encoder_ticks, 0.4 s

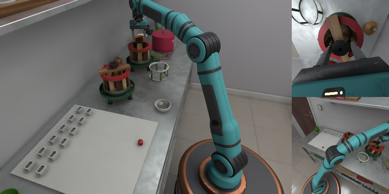R joints 70 25 59 0 96 37, 347 -783 1035, -1 0 -100, 96 -29 -1, 63. Base. Camera 600 414 1499, -18 -76 -62, -97 25 -2
2842,2330,2721,2044,3143,2467,63,0,0,2048

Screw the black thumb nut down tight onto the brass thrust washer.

2844,2330,2722,2047,3143,1837,63,0,0,2048
